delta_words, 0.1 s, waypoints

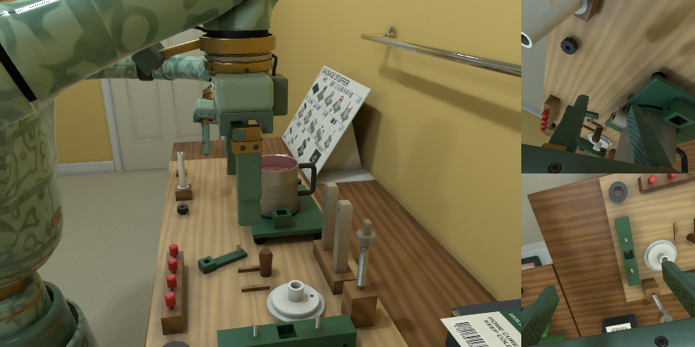R -21 181 391, 0 100 0, -15 0 99, 110. L -108 341 936, 2 85 -53, 92 20 34, 42. Base. Camera 485, 0 39 92, 100 1 0

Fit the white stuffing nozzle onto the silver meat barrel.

R right 0 tipaway 0 L left 36 down 13 away 25 tipnear 7 cw 18 tipright 5 B500500500
